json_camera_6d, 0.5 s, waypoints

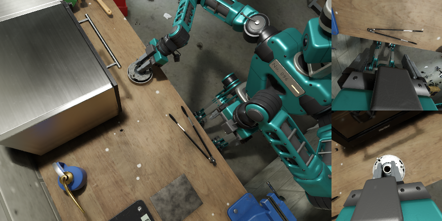R -108 -186 806, -75 41 52, -30 -91 29, 24. L 191 61 632, -15 34 93, -54 -81 21, 94. Camera 776, 15 -34 -93
{"right": {"position": [-0.108, -0.186, 0.806], "rotation": [-0.589, -0.065, -0.806, -0.295, -0.911, 0.289], "gripper": 0.024}, "left": {"position": [0.191, 0.061, 0.632], "rotation": [-0.826, 0.473, -0.308, -0.543, -0.813, 0.209], "gripper": 0.094}}

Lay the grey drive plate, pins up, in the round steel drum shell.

{"right": {"position": [-0.108, -0.184, 0.812], "rotation": [-0.588, -0.066, -0.806, -0.295, -0.911, 0.289], "gripper": 0.000}, "left": {"position": [0.191, 0.061, 0.632], "rotation": [-0.826, 0.473, -0.308, -0.543, -0.813, 0.209], "gripper": 0.094}}
